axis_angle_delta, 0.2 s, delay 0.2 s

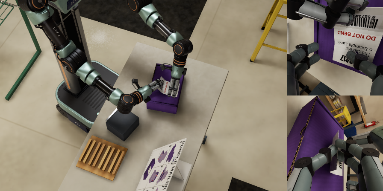R 583 -46 113, 10 92 -37, 43 30 85, 0, tips 0 -4 145, 12 8 146, -12 6 146. L 655 -28 100, 11 -46 -88, -41 79 -46, 47, tips 0 29 142, 12 -36 146, -12 -36 147. Base. Camera 1200 -893 1767, -33 39 -86, 80 60 -3

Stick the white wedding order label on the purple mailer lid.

right position: 0.2 0.0 -0.1; rotation: -0.43 0.76 0.48 0.1; thumb: 0.0 1.0 -0.5; index: 0.0 -0.8 -0.4; middle: 0.0 -0.6 -0.2
left position: -0.1 -0.2 -1.1; rotation: -0.99 -0.12 -0.08 0.8; gripper: 6.3; thumb: 0.0 1.6 0.4; index: 0.0 0.1 0.0; middle: 0.0 0.0 0.0
base: 0.0 0.0 0.0
